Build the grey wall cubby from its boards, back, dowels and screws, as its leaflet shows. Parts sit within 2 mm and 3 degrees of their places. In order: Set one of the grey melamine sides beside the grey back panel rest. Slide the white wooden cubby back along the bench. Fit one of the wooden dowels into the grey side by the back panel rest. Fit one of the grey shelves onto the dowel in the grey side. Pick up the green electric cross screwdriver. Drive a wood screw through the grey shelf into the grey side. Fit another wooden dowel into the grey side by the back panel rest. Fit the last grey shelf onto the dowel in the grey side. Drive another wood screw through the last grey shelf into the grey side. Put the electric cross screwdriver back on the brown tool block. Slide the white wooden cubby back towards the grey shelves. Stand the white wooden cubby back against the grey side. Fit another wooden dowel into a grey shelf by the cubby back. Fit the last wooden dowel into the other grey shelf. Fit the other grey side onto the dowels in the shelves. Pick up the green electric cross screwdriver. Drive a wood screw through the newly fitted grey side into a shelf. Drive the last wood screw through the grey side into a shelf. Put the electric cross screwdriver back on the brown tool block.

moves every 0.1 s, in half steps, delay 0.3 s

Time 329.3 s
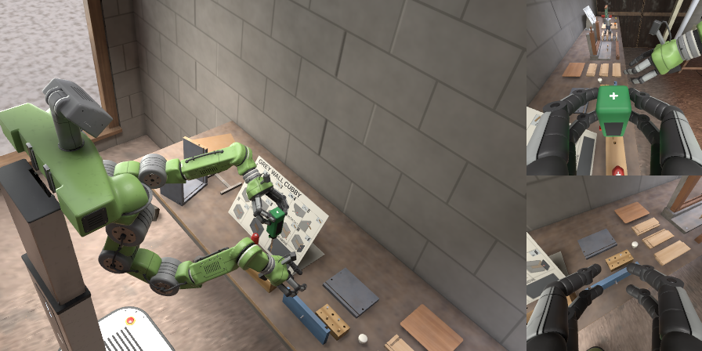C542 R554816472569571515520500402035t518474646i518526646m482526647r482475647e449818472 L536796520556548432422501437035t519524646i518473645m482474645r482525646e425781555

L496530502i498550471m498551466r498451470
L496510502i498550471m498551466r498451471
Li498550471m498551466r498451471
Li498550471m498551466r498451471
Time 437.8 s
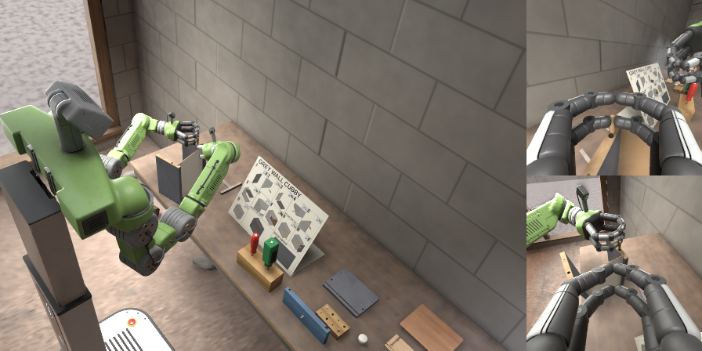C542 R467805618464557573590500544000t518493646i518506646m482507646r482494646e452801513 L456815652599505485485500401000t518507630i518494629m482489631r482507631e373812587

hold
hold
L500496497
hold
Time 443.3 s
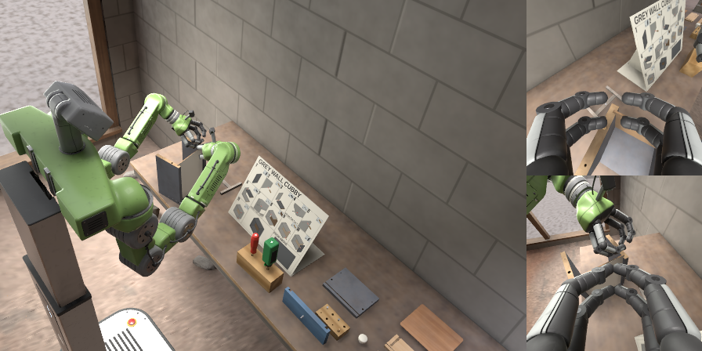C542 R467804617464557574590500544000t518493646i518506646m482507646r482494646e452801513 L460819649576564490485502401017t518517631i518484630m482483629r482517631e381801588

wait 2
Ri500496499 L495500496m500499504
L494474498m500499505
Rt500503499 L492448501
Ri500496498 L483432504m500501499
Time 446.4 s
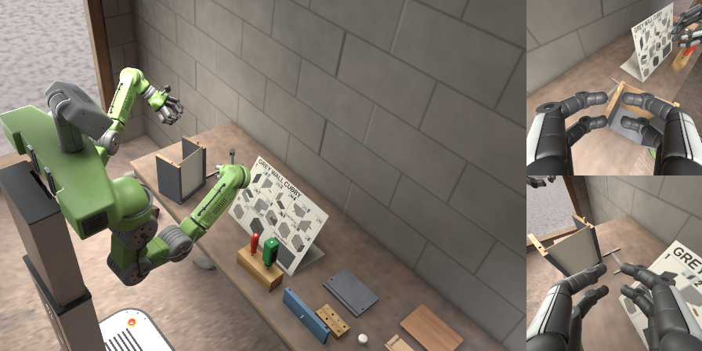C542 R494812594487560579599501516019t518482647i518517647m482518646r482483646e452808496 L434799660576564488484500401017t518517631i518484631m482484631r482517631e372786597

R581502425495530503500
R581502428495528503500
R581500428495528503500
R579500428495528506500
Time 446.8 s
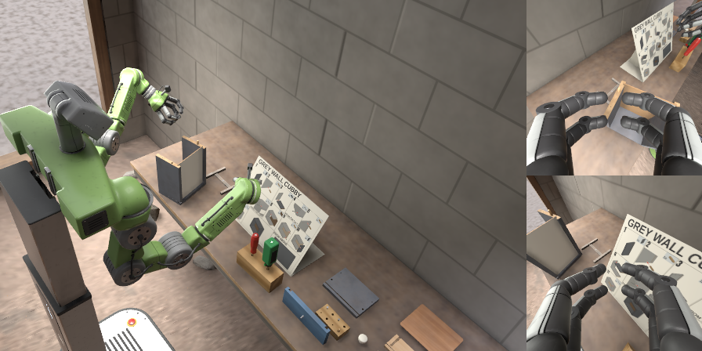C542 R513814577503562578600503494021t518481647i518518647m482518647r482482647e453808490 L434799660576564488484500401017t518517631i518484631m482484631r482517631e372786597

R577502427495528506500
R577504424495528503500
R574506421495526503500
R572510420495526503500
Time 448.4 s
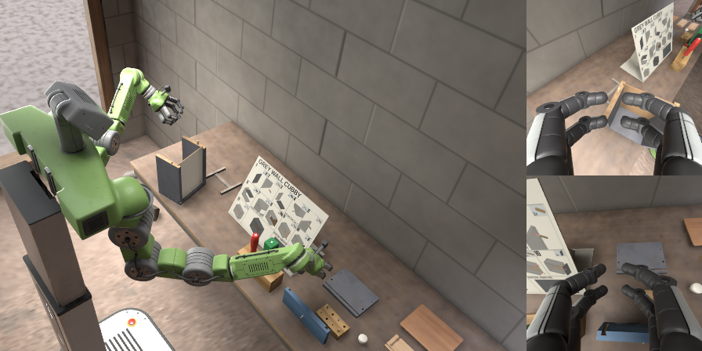C542 R581835501548574547565506424021t518481647i518518647m482518647r482482647e475805472 L434799660576564488484500401017t518517631i518484631m482484631r482517631e372786597

R550570400495520493500
R544562413497518495500
R526536449498512496500
R506512484
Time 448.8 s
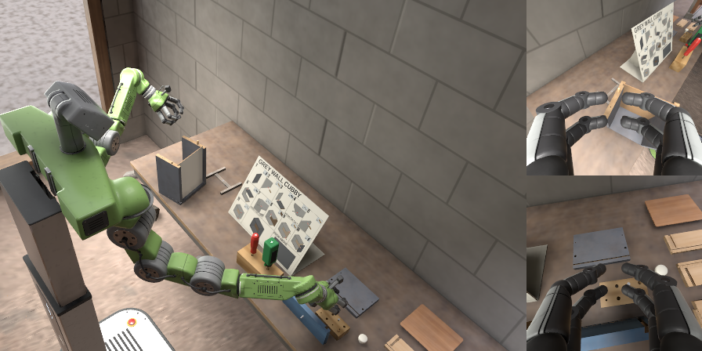C542 R595851476557574536551503414021t518481647i518518647m482519647r482482647e483805464 L434799660576564488484500401017t518517631i518484631m482484631r482517631e372786597

R497500500
hold
hold
hold
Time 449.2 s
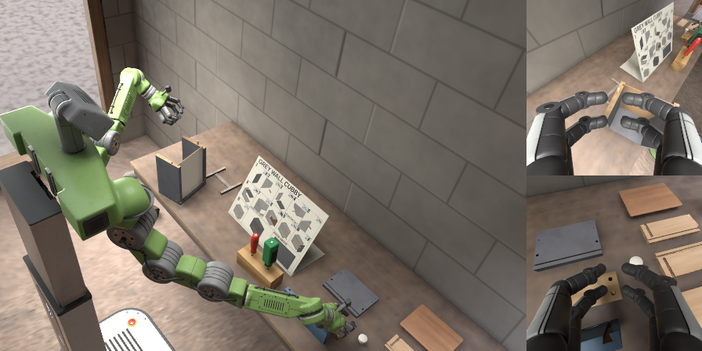C542 R602860464561573530544501410021t518481647i518518647m482519647r482482647e488804460 L435799660576564488484500401017t518517631i518484631m482484631r482517631e372786597

R499498502
R499498504
hold
hold
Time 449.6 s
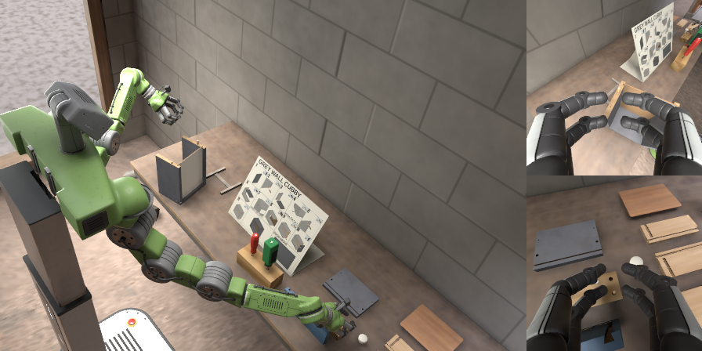C542 R601860464562573530543500410021t518481647i518518647m482519647r482482647e488805460 L434799660576564488484500401017t518517631i518484631m482484631r482517631e372786597

hold
hold
hold
hold
hold
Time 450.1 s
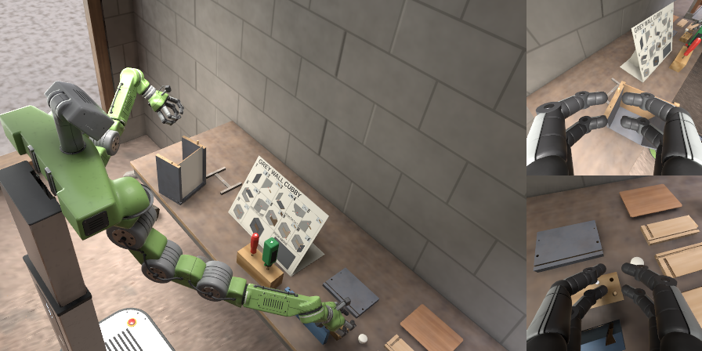C542 R602860465562573530543500410021t518481647i518518647m482519647r482482647e488805460 L434799660576564488484500401017t518517631i518484631m482484631r482517631e372786597

hold
R496518499
R494538498
R494542498
R498530499498502499500
R497516500
hold
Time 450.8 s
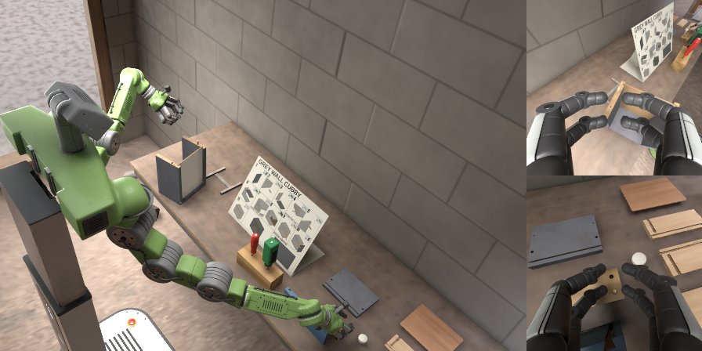C542 R601866464561573530543501410021t518481647i518518647m482519647r482482647e488806460 L434799660576564488484500401017t518517631i518484631m482484631r482517631e372786597

R496498499
hold
hold
hold
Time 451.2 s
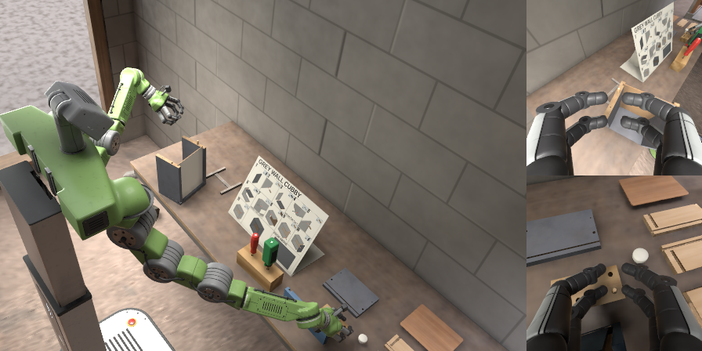C542 R601869464562573529543500409021t518481647i518518647m482519647r482482647e488807460 L434799660576564488484500401017t518517631i518484631m482484631r482517631e372786597

Rt500506500i500495500m500495500r500505500
hold
Rt500506500i500495500m500495500r500505500
Rt500506500i500495500m500495500r500505500
Rt500505500i500495500m500495500r500505500
Rt500506500i500495500m500495500r500505500
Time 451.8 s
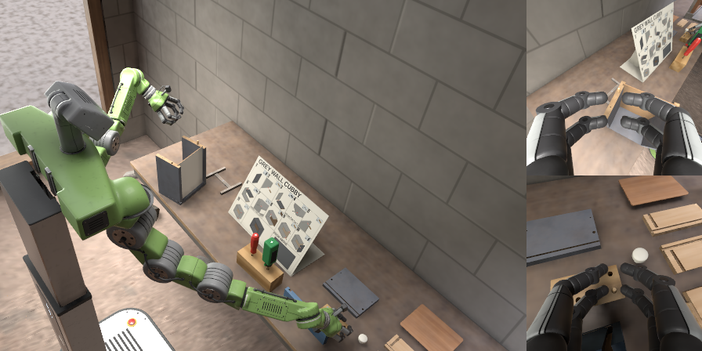C542 R601869464562573529543500409014t518486647i518515647m482516647r482485647e488807460 L434799660576564488484500401017t518517631i518484631m482484631r482517631e372786597

Rt500505500i500495500m500494500r500505500
Ri500495500m500499500r500501500
Rt500502499i500497499m500496498r500504498
Rt500505497i500493496m500491496r500509496
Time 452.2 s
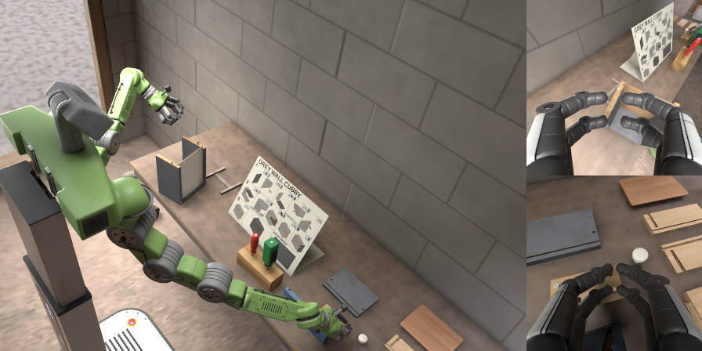C542 R601869464562573529543500409002t518492647i518510647m482511647r482489647e488807460 L434799660576564488484500401017t518517631i518484631m482484631r482517631e372786597

Rt500504498i500495497m500492497r500508497
Rt500503499i500496498m500494498r500506498
Rm500494497
hold
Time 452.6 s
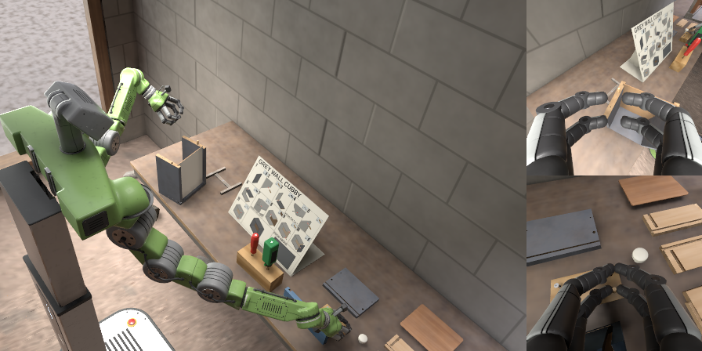C542 R601869464562573529543500409000t518495647i518507647m482510647r482490647e488807460 L434799660576564488484500401017t518517631i518484631m482484631r482517631e372786597

R497496500t500503498
R497478500
R499458502m500494498
R496446505500498500500
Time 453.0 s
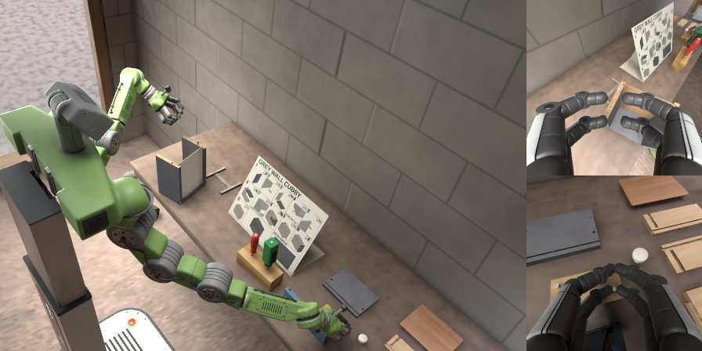C542 R601869464562573529543500409000t518495647i518507646m482510647r482490647e488807460 L434799660576564488484500401017t518517631i518484631m482484631r482517631e372786597

R488440514500494500500
R470432543498486499500
R451426571498476499500
R437420591500468497500t500502499i500497498
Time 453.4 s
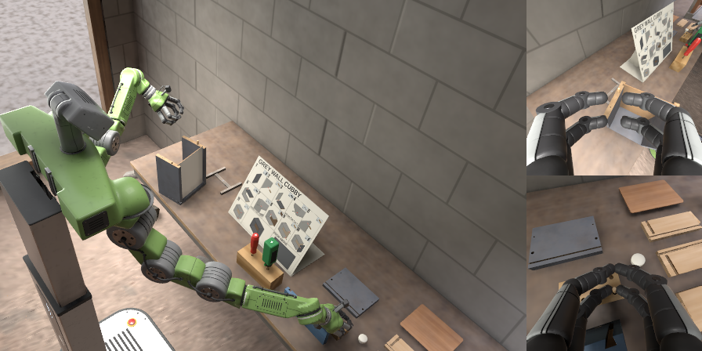C542 R601862465562573529543500410000t518495646i518507646m482510647r482490647e487806461 L434799660576564488484500401017t518517631i518484631m482484631r482517631e372786597

R429416603501464498500
R424416606500462500500
R422418605500464500500
R421422603500464500500
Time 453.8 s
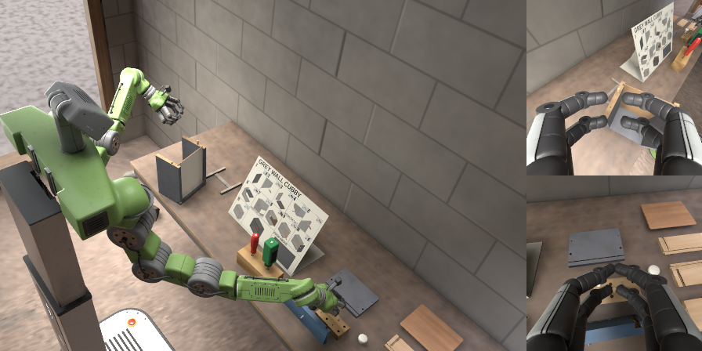C542 R592846479558572538556498417000t518495646i518507646m482510647r482490647e479807465 L434799660576564488484500401017t518517631i518484631m482484631r482517631e372786597

R419426602500466500500
R420430598500468500500
R419436594502468501500
R417442589502470501500
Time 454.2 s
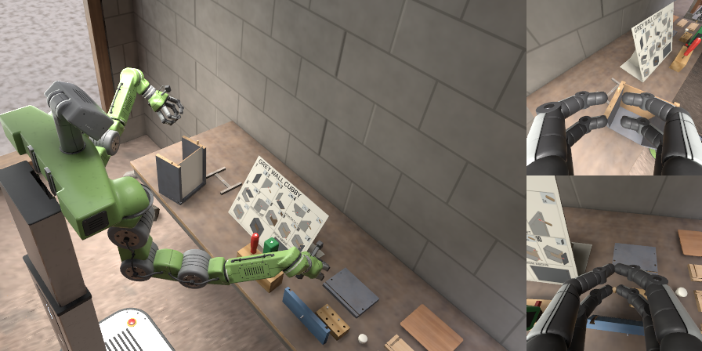C542 R575829502547572550576496435000t518495646i518508646m482510647r482490647e470805471 L434799660576564488484500401017t518517631i518484631m482484631r482517631e372786597

R417448587502474501500
R416454581502476504500
R416458578502476504500
R416464575500478503500
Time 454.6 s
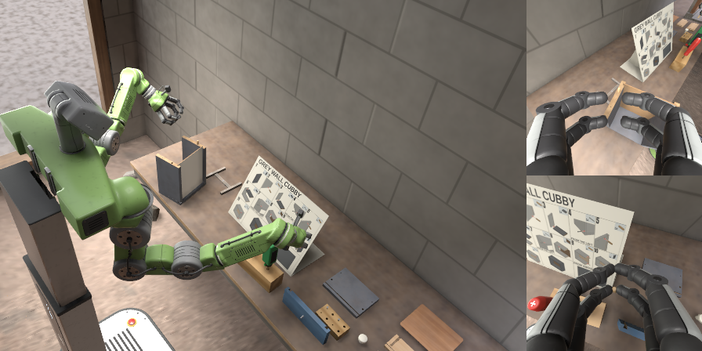C542 R557815522536572559588495453000t518495646i518508646m482510647r482490647e464801477 L434799660576564488484500401017t518517631i518484631m482484631r482517631e372786597

R414472574502480504500
R413476573502482504500t500503499i500496499
R413480570503484503500
R411484569503484503500
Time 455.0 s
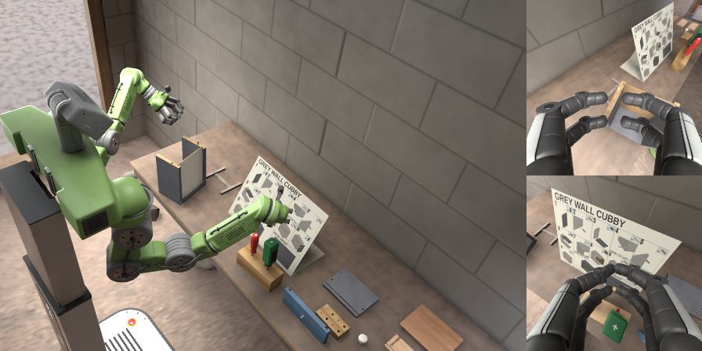C542 R538806540525573564594496467000t518495646i518508646m482510647r482490647e458798481 L434799660576564488484500401017t518517631i518484631m482484631r482517631e372786597

R411490566502484504500
R410496564502486504500t500502499
R408498566502488504500
R408500566502488504500
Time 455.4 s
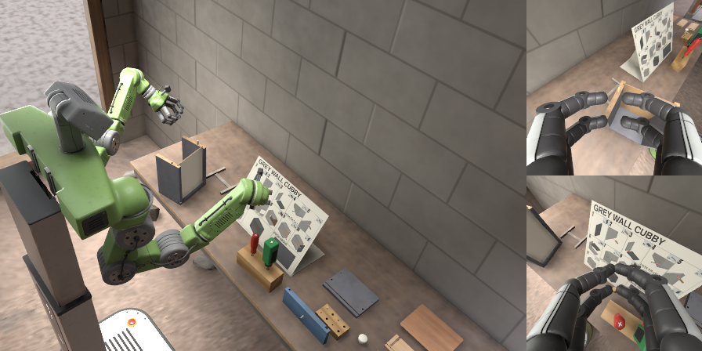C542 R519802555517572567598497478000t518495646i518508646m482510647r482490647e451799484 L434799660576564488484500401017t518517631i518484631m482484631r482517631e372786597

R405504566500486503500
R405506566502486501500
R405508566503488503500
R407508568503490503500
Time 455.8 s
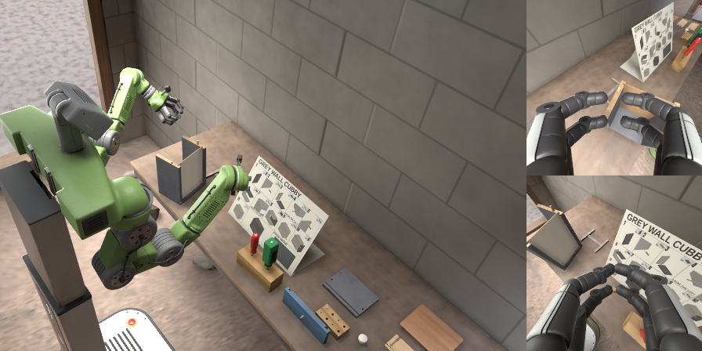C542 R499801570509572569599500487000t518495646i518508646m482510647r482490647e445801487 L434799660576564488484500401017t518517631i518484631m482484631r482517631e372786597

R406510569502488501500
R404512571500488500500
R404512571500488500500
R403512572502488501500
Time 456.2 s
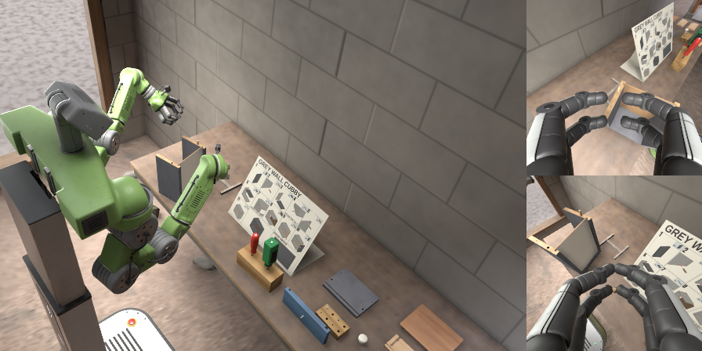C542 R478803586503572570600501496000t518495646i518508646m482510647r482490647e440802491 L434799660576564488484500401017t518517631i518484631m482484631r482517631e372786597

R406512572500488500500
R407512573500486500500
R409510574500486500500
R412510574501486498500
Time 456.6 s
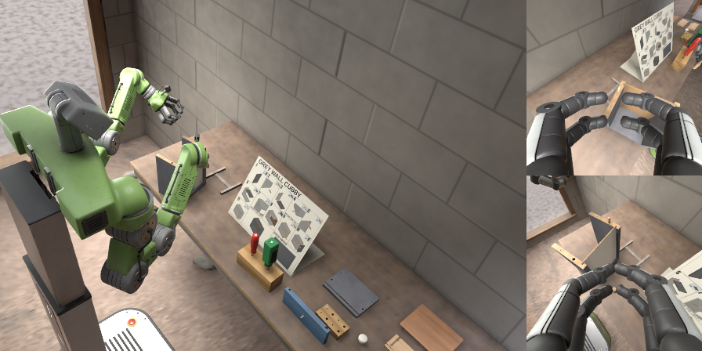C542 R457806602496572569600501504000t518495646i518508646m482510647r482490647e436802498 L434799660576564488484500401017t518517631i518484631m482484631r482517631e372786597

R418510567501488498500
R450506539
R485500511502498501500
hold
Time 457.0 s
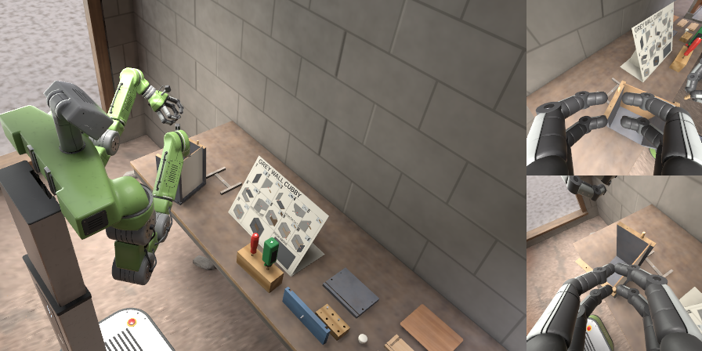C542 R437809618490573567599500515000t518495646i518508646m482510647r482490647e432800509 L434799660576564488484500401017t518517631i518484631m482484631r482517631e372786597

R502496494
hold
hold
hold
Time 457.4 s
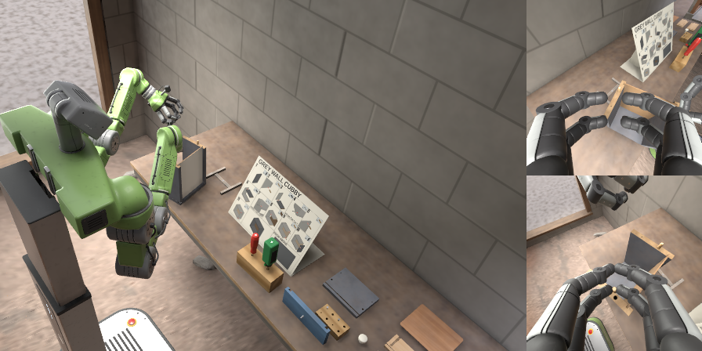C542 R430810624488573567598500517000t518495646i518508646m482510647r482490647e431799513 L434799660576564488484500401017t518517631i518484631m482484631r482517631e372786597

hold
R501498496
R502498494
hold
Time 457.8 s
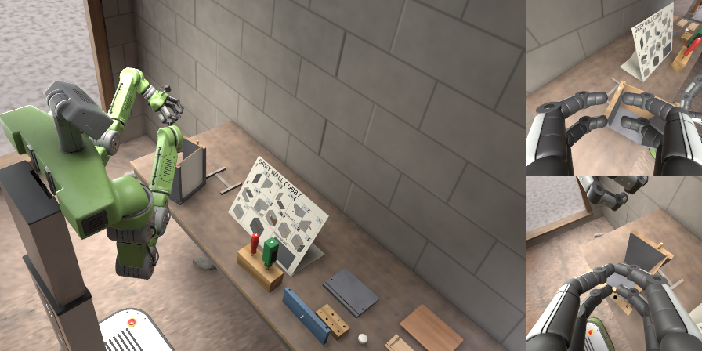C542 R430810624488573567598500517000t518495646i518508646m482510647r482490647e431799513 L434799660576564488484500401017t518517631i518484631m482484631r482517631e372786597

hold
hold
hold
hold
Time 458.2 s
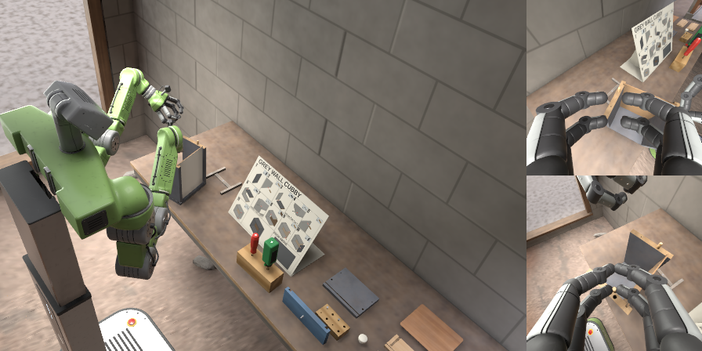C542 R431810624488573567598500517000t518495646i518508646m482510647r482490647e431799513 L434799660576564488484500401017t518517631i518484631m482484631r482517631e372786597

R500498494
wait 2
R501516490
R502530483
R502530483
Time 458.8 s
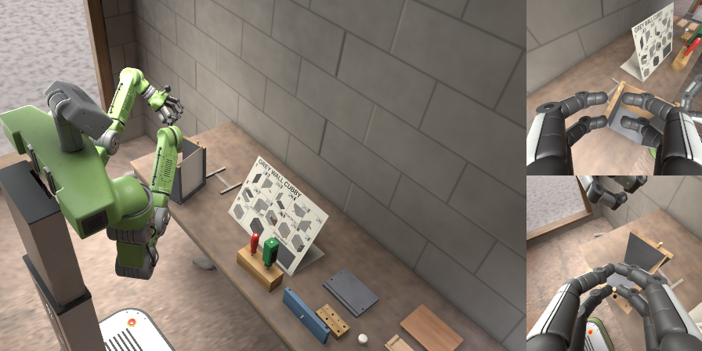C542 R431810623488573567598500517000t518495646i518508646m482510647r482490647e431799513 L434799660576564488484500401017t518517631i518484631m482484631r482517631e372786597

R501520490
R500512494
R500502497
hold
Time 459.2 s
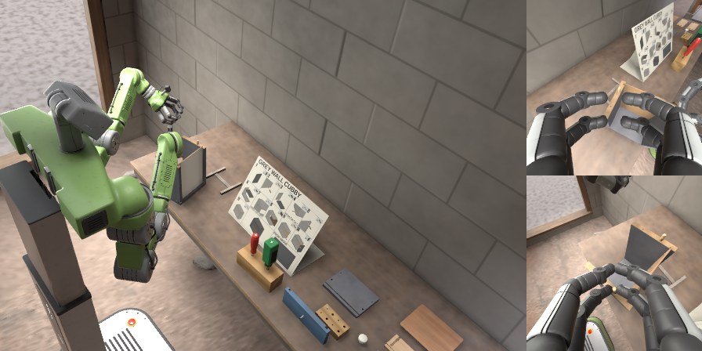C542 R431815621488573567598500517000t518495646i518508646m482510647r482490647e431802509 L434799660576564488484500401017t518517631i518484631m482484631r482517631e372786597

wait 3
Rt500502499
R500498497
hold
hold
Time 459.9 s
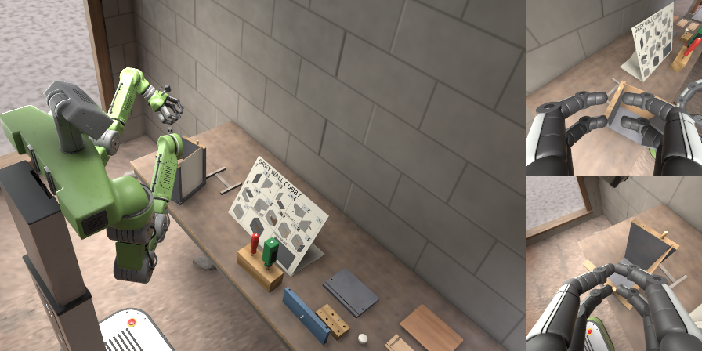C542 R431816621488573567598500517000t518495646i518508646m482510647r482490647e431803509 L434799660576564488484500401017t518517631i518484631m482484631r482517631e372786597

R500502497
R500506497
R500508497
R500508497
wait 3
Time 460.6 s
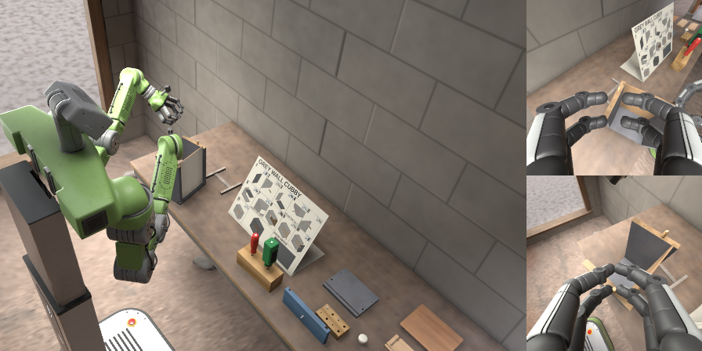C542 R431817621488573567598500517000t518495646i518508646m482510647r482490647e431803509 L434799660576564488484500401017t518517631i518484631m482484631r482517631e372786597

hold
hold
hold
hold
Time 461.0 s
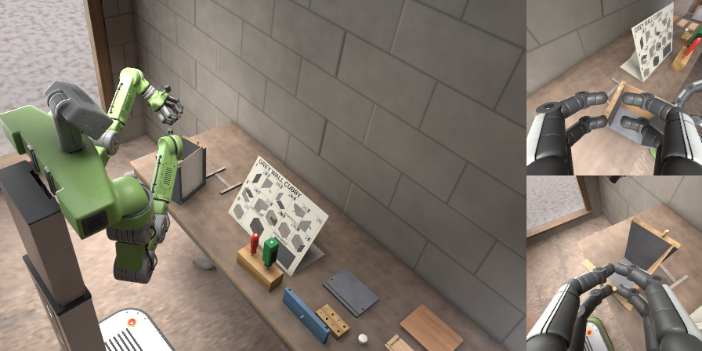C542 R431818621488573567598500517000t518495646i518508646m482510647r482490647e431803509 L434799660576564488484500401017t518517631i518484631m482484631r482517631e372786597

hold
Lt500503502i500497502m500497502r500502502
Lt500520510i500480511m500480511r500520511
Lt500551511i500448513m500448513r500552513
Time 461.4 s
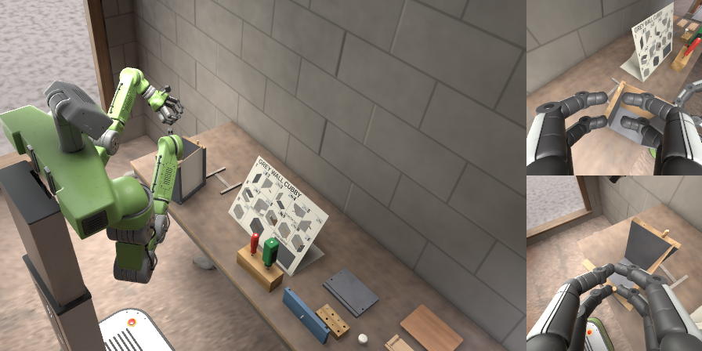C542 R431818621488573567598500517000t518495646i518508646m482510647r482490647e431803509 L434799660576564488484500401017t518517631i518484631m482484631r482517631e372786597

Lt500571498i500427500m500427500r500573500
Lt500561487i500437488m500437488r500563488
Li500460483m500460483r500540483
Lt500514491
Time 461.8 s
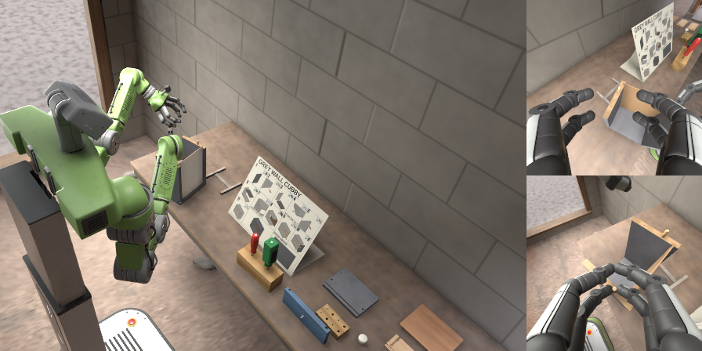C542 R431818621488573567598500517000t518495646i518508646m482510647r482490647e431803509 L434799660576564488484500401083t518551643i518451645m482451645r482549645e372786597

hold
Li500497498
Rt500501499i500498499m500495498
Rt500496500i500502500m500499499r500501499
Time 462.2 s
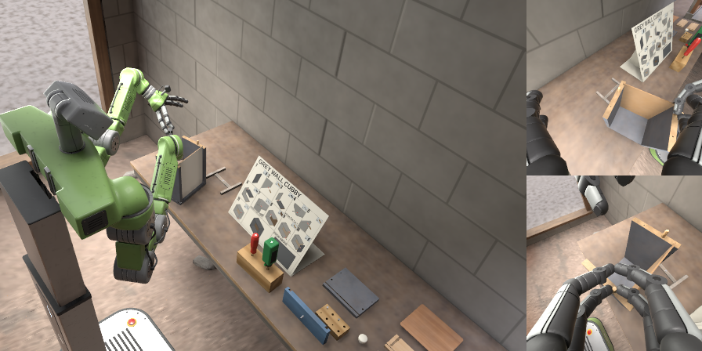C542 R431818621488573567598500517000t518495646i518508646m482510647r482490647e431803509 L434799660576564488484500401126t518599628i518400630m482399629r482601630e372786597

Rt500491500i500507500m500504499r500496499
Rt500490501i500509501m500506500r500494500
Rm500506500r500493500
Rr500496500
Ri500501500m500501500
hold
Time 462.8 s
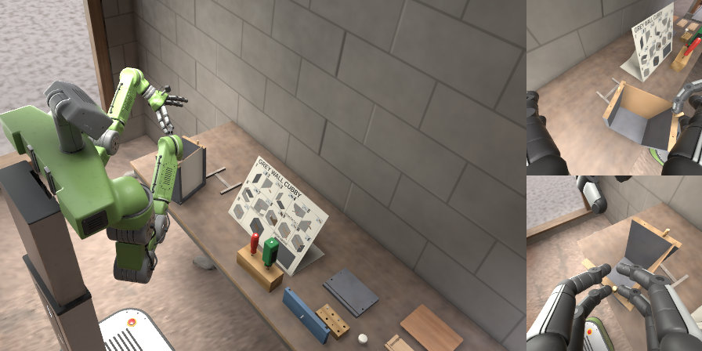C542 R431818621488573567598500517010t518487646i518513646m482513646r482488646e431804509 L434799660576564488484500401126t518600627i518398629m482398629r482601629e372786597

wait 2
R500482497
R503468497503500500500
R515474497511500502500
R525490498521500503500
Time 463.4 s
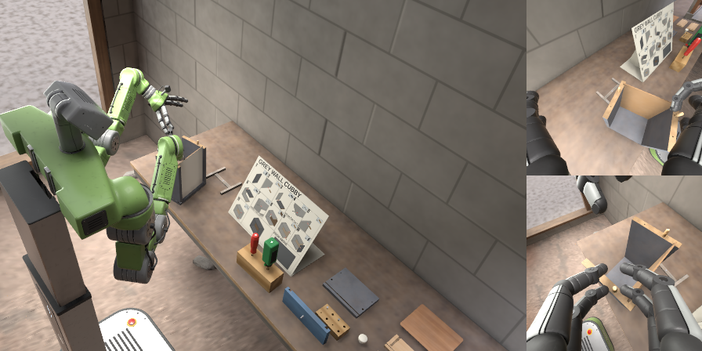C542 R431818621488573567598500517016t518484647i518516647m482516646r482484646e431804508 L434799660576564488484500401126t518600627i518398629m482398629r482601629e372786597

R521506497519500503500
R510516498
R503520497
R500526497
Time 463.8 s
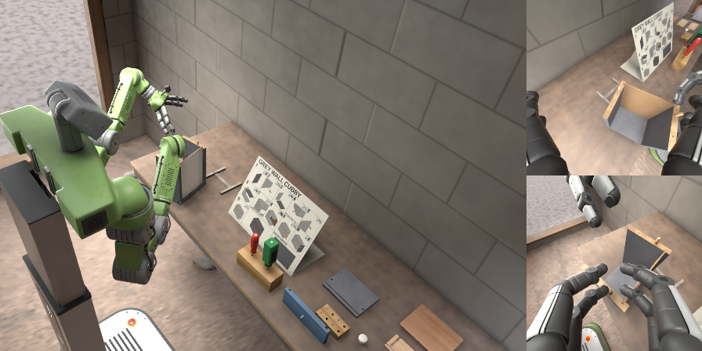C542 R434814622487567573598500517016t518484647i518516647m482516646r482484646e432805506 L434799661576564488484500401126t518600627i518398629m482398629r482601629e372786597

R501530498
R503532497
R503532497r500500502
hold
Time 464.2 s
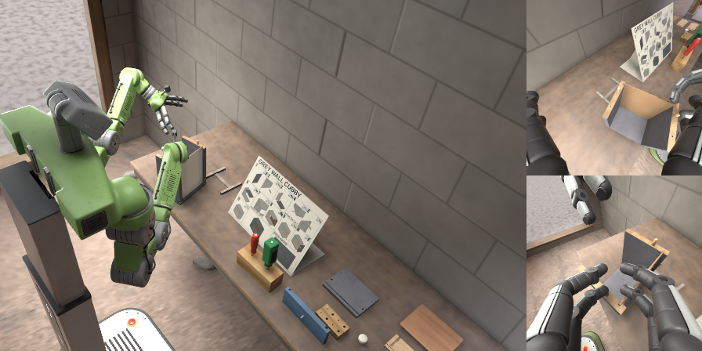C542 R435816622486564576598500518016t518484647i518516647m482516646r482484646e432807504 L434799660576564488484500401126t518600627i518398629m482398629r482601629e372786597

hold
R504500498t500498500i500503500m500503500r500496503 Lt500497503i500503502m500503502r500497502
R505474497t500492500i500508500m500508500r500489503 Lt500491508i500510506m500510506r500490506
R509448492498502499500t500487500i500514500m500514500r500482501 Lt500488510i500513508m500513508r500487508
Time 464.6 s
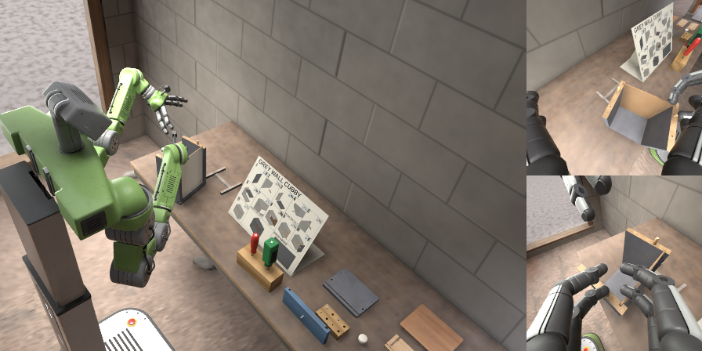C542 R434817622486563576598501517016t518484647i518516647m482516646r482484645e432808504 L434799660576564488484500401126t518600627i518398629m482398629r482601629e372786597

R518438479500506500500t500483499i500517500m500517500r500482499 Lt500488509i500513508m500513508r500487508
R546462456497512500500t500482499i500519500m500518500r500483498 Lt500496502i500505503m500505503r500495503
R579488433494520500500t500482500i500519500m500519500r500484499 Lt500484507i500524510m500523510r500476510
R598502421493526499500t500483500i500519500m500519500r500483499 Lt500498502i500503502m500503502r500498502
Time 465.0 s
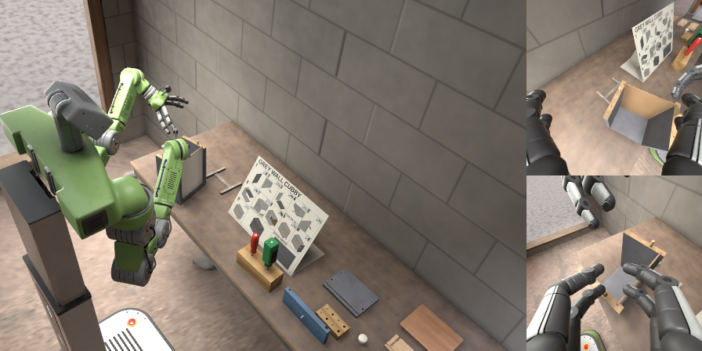C542 R436811622487565575599500517030t518476647i518523647m482523647r482475648e432805506 L434800661576564488484500401126t518593634i518406634m482406634r482593634e372786597

R609508417492528501500t500483500i500519500m500519500r500482500 Lt500490504i500518507m500519507r500482507
R613510415493530502500t500482500i500519500m500519500r500482500 Lt500501501i500496500m500497500r500504500
R614510414494532500500t500481500i500518500m500519500r500482500 Lt500504498i500493497m500493497r500507497
R613510413493532499500t500484500i500518499m500518499r500482499 Li500489496
